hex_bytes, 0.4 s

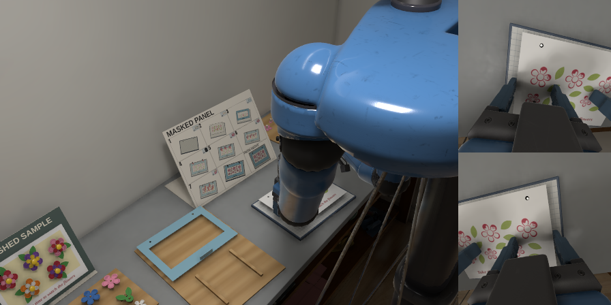R 280 1065 1272, -16 99 4, 75 10 66, 73. L 147 1066 1152, -2 99 16, 74 -10 66, 73. Base. Camera 1107, -3 59 81, 100 4 0

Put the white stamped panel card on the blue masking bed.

7FC7FC8407FE7ED8043BE7F97F78518008008003BE800800800
